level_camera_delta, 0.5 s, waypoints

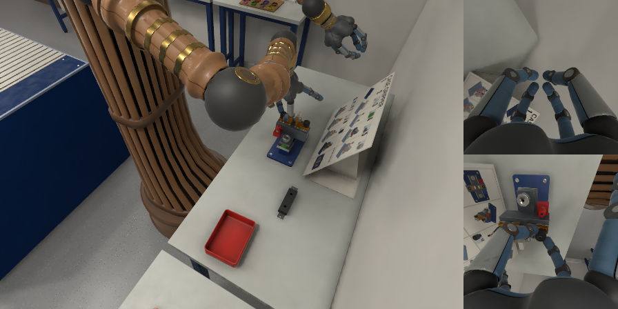R 194 687 756, 15 99 5, -28 0 96, 21, tips 0 -20 179, 146 0 157, 0 20 180, -146 0 158. L 531 607 1054, 79 60 -8, 32 -29 90, 19, tips 0 19 179, 20 0 179, 0 -19 179, -19 0 179. Base. Camera 845, 0 78 63, 100 0 0

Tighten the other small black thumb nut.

R500500500500537500482t500510494i490500508m500484490r510500508 L500500500t500501500i500501500m500500500r500500500 B500500500
